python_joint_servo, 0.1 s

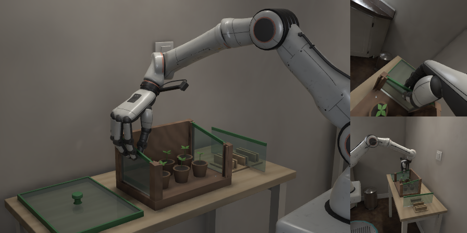R joints -4 41 73 17 85 -125, 678 193 150, -5 4 -100, 0 100 4, 3, tips 22 53 177, 30 78 179, 6 77 178, -18 74 173, -39 74 155. Torso joints 481. Base. Camera -300 971 575, 70 -67 -24, -69 -72 0
arm.servo_j([-0.075, 0.714, 1.267, 0.302, 1.487, -2.185])
arm.gripper.move(0.003)
arm.move_thumb(0.022, 0.053, 0.177)
arm.move_index(0.030, 0.078, 0.179)
arm.move_middle(0.006, 0.077, 0.178)
arm.move_ring(-0.018, 0.074, 0.173)
arm.move_little(-0.039, 0.074, 0.155)
torso.move(0.481)
base.move(0.000, 0.000, 0.000)

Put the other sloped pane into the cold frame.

arm.servo_j([-0.075, 0.713, 1.267, 0.302, 1.485, -2.185])
arm.gripper.move(0.006)
arm.move_thumb(0.022, 0.051, 0.177)
arm.move_index(0.030, 0.080, 0.179)
arm.move_middle(0.006, 0.080, 0.179)
arm.move_ring(-0.018, 0.076, 0.173)
arm.move_little(-0.039, 0.077, 0.155)
